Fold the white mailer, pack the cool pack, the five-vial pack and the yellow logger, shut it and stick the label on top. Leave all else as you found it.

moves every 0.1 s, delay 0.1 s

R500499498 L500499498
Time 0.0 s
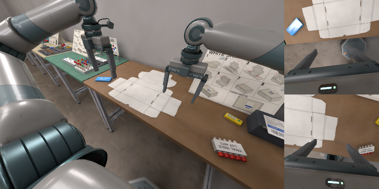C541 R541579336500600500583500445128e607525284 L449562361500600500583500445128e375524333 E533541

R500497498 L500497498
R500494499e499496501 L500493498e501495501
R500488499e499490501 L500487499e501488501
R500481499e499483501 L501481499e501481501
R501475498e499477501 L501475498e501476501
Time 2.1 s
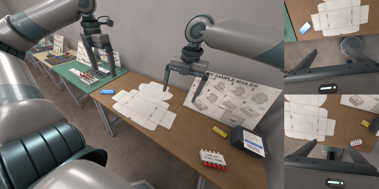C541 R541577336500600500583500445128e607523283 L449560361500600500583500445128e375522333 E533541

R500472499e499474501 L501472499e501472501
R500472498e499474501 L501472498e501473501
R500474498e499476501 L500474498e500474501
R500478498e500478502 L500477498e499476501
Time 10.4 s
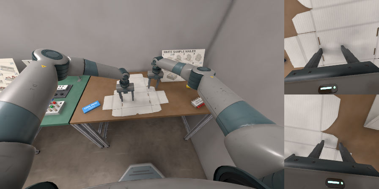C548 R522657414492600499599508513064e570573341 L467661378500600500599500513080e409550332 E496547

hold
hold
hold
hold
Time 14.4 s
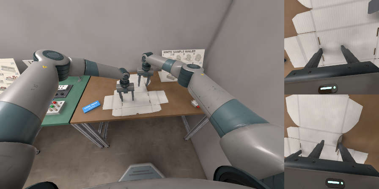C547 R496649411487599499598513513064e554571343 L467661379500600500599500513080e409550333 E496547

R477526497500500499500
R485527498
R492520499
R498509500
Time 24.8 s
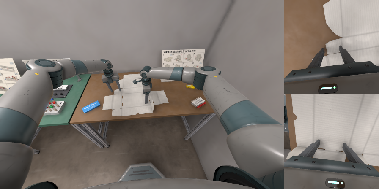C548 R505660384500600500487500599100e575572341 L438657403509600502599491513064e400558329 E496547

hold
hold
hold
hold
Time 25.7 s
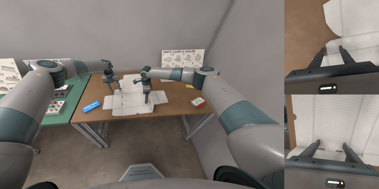C547 R505660385500600500487500599100e575573342 L438657404509600502599491513064e401559331 E496547

L501508501
L501513501
L503514501
L505508502
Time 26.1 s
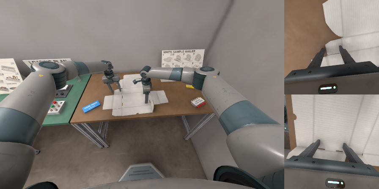C547 R505660385500600500487500599100e575573342 L438660404509600501599491513064e402561331 E496547

L508503502
L509501502
hold
L505500501e506499503
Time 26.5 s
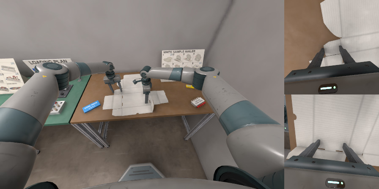C547 R505660385500600500487500599100e575573342 L440660405508600501599492513065e404562331 E496547

L504495501e503493501
L505489501e501492501
L506483501e500489501
L508480501
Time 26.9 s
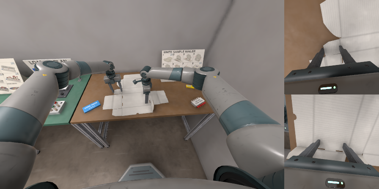C547 R505661385500600500487500599100e575573342 L441658405508600501599492513066e404559332 E496547

L511479502
L513479502
L516480502
L516482502
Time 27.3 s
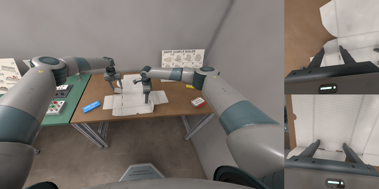C547 R505661385500600500487500599100e575573342 L443651405508600501599492513066e405555332 E496547

L505489501500500498500
L491498499500500497500
L480513498500500496500
L477524498501500496500
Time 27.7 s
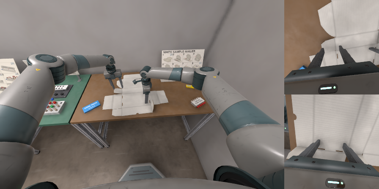C547 R504661385500600500487500599100e574573342 L442649405510600502599490513064e402554331 E496547

L485529498501500496500e490519496
L496527500500500497500e501518499
L507517502500500498500
L514508502
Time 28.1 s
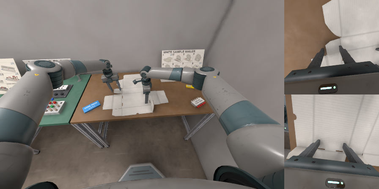C547 R505661385500600500487500599100e575573342 L440657404513599502598486513064e400560330 E496547

L515496503
L514488502
L516483503
L521480503
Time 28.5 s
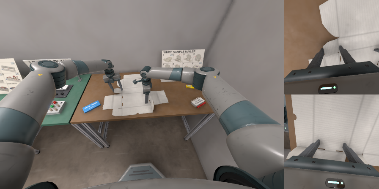C547 R505661385500600500487500599100e575573342 L443655405513599502598487513066e402558331 E496547

L527480504
L532482504
L536486505e523492507
L538491505
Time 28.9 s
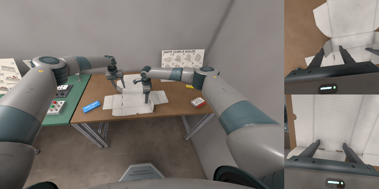C547 R505661385500600500487500599100e575573342 L452648406513599502598487513064e407555333 E496547

L540499506
L540507506
L537516505
L532523505
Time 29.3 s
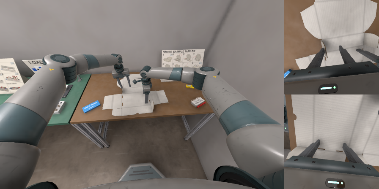C547 R505660385500600500487500599100e575573342 L464649408513599502598486513064e417556335 E496547

L523528503500500501500
L516528503
L508521501
L502509501
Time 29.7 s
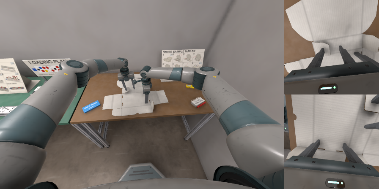C547 R505660385500600500487500599100e575573342 L471657408512599502598488513064e425563336 E496547

L494488500e495489501
L485472499500500500500e484477500
L473462498500500501500e473470498
Re498510498 L465462496500500502500e469470496
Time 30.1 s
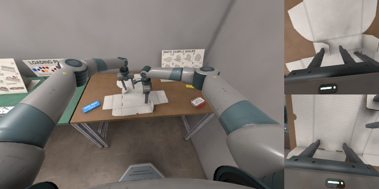C547 R505661385500600500487500599100e575573342 L467651408512599502598488513064e421558336 E496547

L465462495499500503500e472472495
L470462493499500503500e476471495
L475471480e468470491
L477483463
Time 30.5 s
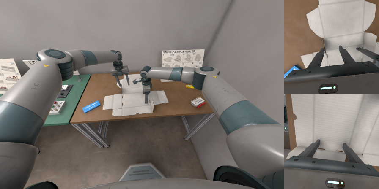C547 R505661385500600500487500599100e575573342 L457639405509600502599491513064e411547334 E496547

L476495442
L476502428
L479509416e440478470
L483516409
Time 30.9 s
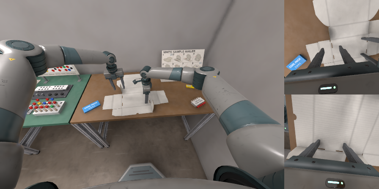C547 R505661385500600500487500599100e575572342 L450638384508600503599491513064e391538325 E496547

L488524405
L491533406e456512474
L494541425e469526483
L496548452
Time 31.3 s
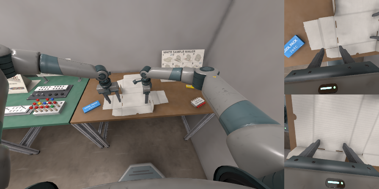C547 R505661385500600500487500599100e575573342 L446647355508600503599491513064e376539317 E496547

L499539477
L500525492
hold
L501503500
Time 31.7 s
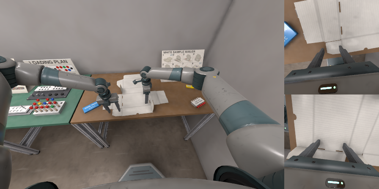C547 R505661385500600500487500599100e575573342 L445657349509600502599491513064e374546316 E496547

hold
hold
L501507501
L501513501
L503513501
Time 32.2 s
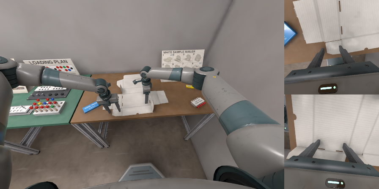C547 R505661385500600500487500599100e575573342 L445659349509600502599491513064e375547317 E496547

L505508502
L508503502
L509501502
L508501502
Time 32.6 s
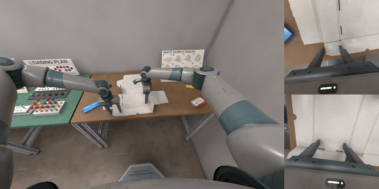C547 R505661385500600500487500599100e575573342 L447661349508600501599491513064e377549318 E496547

hold
L504495502
L504489502
L505483502
